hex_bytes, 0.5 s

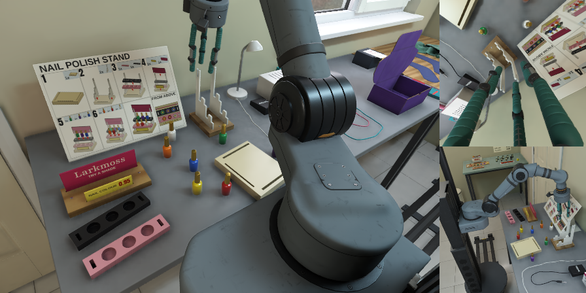R -30 345 809, -9 99 12, -81 0 -58, 51. Base. Camera 582, 5 64 77, 100 -8 0

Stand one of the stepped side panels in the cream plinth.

8396E1BCA8007D57FF9AA800800800
